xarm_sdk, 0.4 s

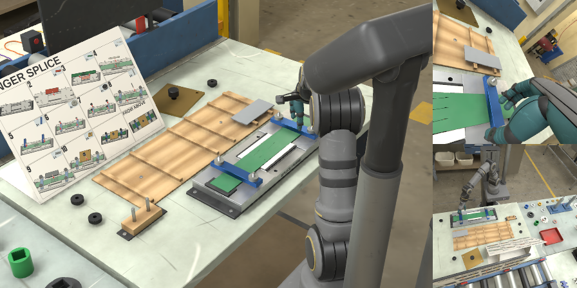R 391 -373 83, 0 -1 -100, 68 -74 1, 41, tips 13 12 105, 20 66 105, 5 66 106. Base. Camera -304 761 953, 53 -62 -58, -77 -64 -2
arm.set_servo_cartesian([391.2, -373.4, 82.6, 179.6, 0.2, 42.7])
arm.set_gripper_position(432)
arm.move_thumb(12.9, 12.4, 104.8)
arm.move_index(20.4, 66.0, 105.3)
arm.move_middle(5.3, 65.9, 105.8)
base.move(0.0, 0.0, 0.0)

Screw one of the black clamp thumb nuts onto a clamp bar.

arm.set_servo_cartesian([463.9, -272.2, 87.4, 180.1, 0.2, 60.0])
arm.move_thumb(12.6, 11.9, 104.8)
arm.move_index(20.4, 65.9, 105.3)
arm.move_middle(5.3, 66.5, 105.7)
base.move(0.0, 0.2, 0.0)
